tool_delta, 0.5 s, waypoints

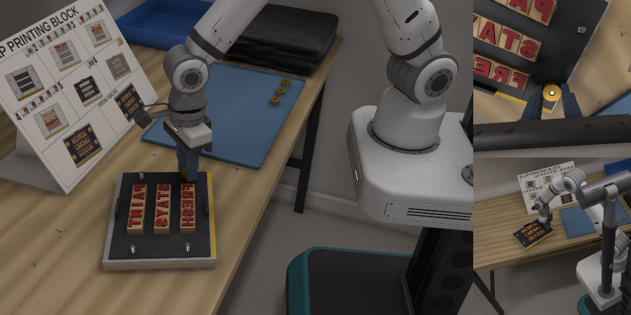R -69 611 790, 0 100 0, -55 0 84, 26. Camera 655, 3 59 81, 100 -5 0

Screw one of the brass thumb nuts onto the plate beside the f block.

R500500500500500500515
